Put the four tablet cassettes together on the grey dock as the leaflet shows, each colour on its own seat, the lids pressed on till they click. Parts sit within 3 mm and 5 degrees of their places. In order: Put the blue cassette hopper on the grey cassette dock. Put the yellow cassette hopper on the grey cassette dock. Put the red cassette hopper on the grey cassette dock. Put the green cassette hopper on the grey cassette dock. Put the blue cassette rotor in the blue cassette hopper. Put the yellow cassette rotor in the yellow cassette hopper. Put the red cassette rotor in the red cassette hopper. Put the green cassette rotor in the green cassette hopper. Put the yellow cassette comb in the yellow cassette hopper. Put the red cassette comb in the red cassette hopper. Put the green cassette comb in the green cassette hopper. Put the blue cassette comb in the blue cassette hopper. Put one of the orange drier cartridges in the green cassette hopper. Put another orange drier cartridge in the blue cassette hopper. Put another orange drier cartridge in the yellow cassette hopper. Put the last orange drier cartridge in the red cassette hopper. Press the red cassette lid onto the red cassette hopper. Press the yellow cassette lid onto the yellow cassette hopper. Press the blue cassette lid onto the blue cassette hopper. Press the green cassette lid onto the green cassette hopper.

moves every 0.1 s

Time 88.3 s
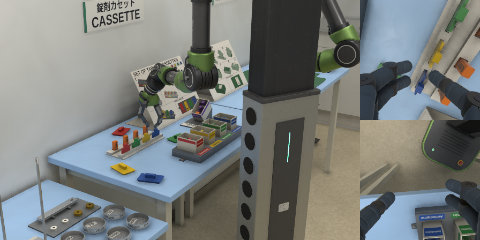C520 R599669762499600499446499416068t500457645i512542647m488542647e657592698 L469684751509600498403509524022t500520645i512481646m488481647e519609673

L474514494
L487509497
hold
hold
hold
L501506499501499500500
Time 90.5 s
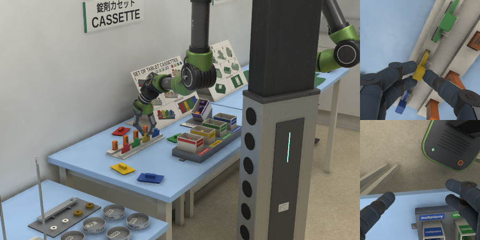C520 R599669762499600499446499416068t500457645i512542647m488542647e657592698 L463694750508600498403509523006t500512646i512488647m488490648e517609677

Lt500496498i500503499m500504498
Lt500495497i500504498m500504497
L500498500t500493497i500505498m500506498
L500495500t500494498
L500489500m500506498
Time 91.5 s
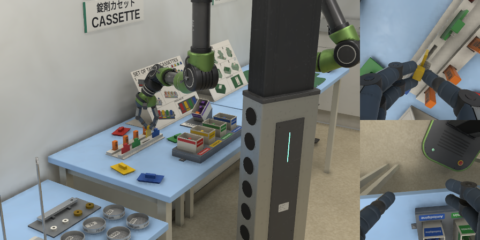C520 R599669762499600499446499416068t500457645i512542647m488542647e657592698 L466685750507600502400507507004t500511645i512488647m488491647e519609673

L525483497507460501500
L526486497509458500500
L526488498509458499500
L526490497510458498500
L526490498510458497500
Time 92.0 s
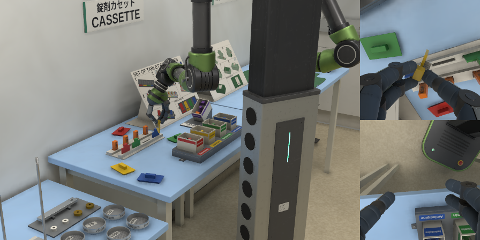C520 R599669762499600499446499416068t500457645i512542647m488542647e657592698 L476679749500599517414509450004t500511645i512488647m488491647e520608668

L526491497511458495500
L526492497511458494500
L526492497511459492500
L526493498512459491500
L526493497512459490500
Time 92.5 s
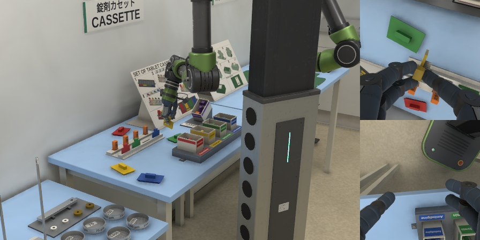C520 R599669762499600499446499416068t500457645i512542647m488542647e657592698 L489675748493594533464528411004t500511645i512488647m488491647e520608664

L526494497511459488500
L525494498510460486500
L525494498508460485500
L525495498506460484500
L526495498504460483500
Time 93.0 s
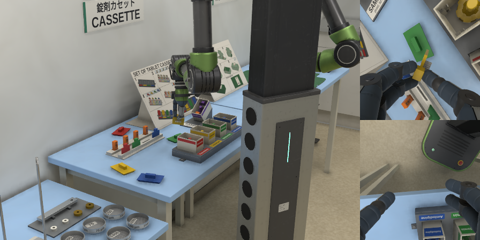C520 R599669762499600499446499416068t500457645i512542647m488542647e657592698 L499673748489591540526541413004t500511645i512488647m488491647e521607658

L526496498501460483500
L526496499497460483500
L525496500494460484500
L524496500490460485500
L524497500486461487500
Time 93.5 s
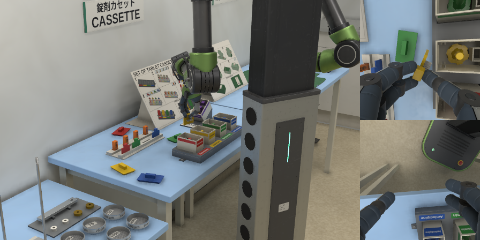C520 R599669762499600499446499416068t500457645i512542647m488542647e657592698 L510671747490596527578524442004t500511645i512488647m488491647e521607658

L522499500484463490500
L520500500484467493500
L516501500487474496500
L511502500490482498500
L506503500494489499500
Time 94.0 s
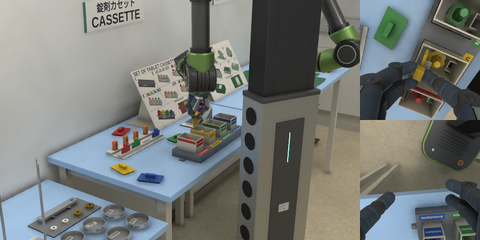C520 R599669762499600499446499416068t500457645i512542647m488542647e657592698 L517671747491600505596510474004t500511645i512488647m488491647e519608664

L503502499
L501501499i500506498m500504498
hold
hold
L500500500502504503500
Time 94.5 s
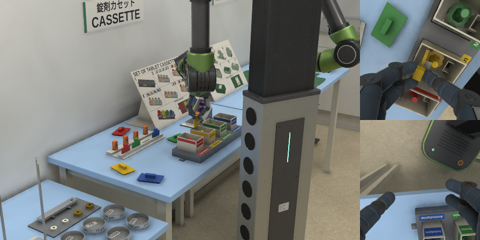C520 R599669762499600499446499416068t500457645i512542647m488542647e657592698 L518672747492600502597509478004t500511645i512488647m488491647e519608665

L500500500504508505500
L501502499503508505500
L500505499502505503500
L500510499
L500514499
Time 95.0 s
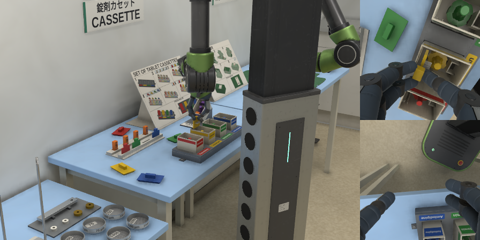C520 R599669762499600499446499416068t500457645i512542647m488542647e657592698 L518674747487599506594514471004t500511645i512488647m488491647e518608664

L500518499
L500519500
L500519500
L500517500
L500511500
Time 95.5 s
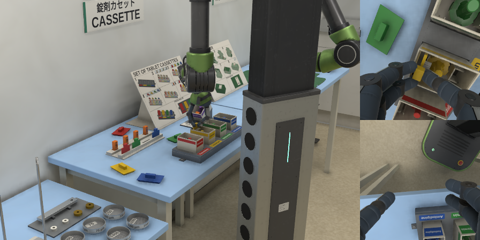C520 R599669762499600499446499416068t500457645i512542647m488542647e657592698 L518682747487599506594514471004t500511645i512488647m488491647e518608665

hold
hold
hold
Lt500496499i500505498m500503499
L500499499t500499500i500502500m500501500
Lt500501500i500499500m500499500
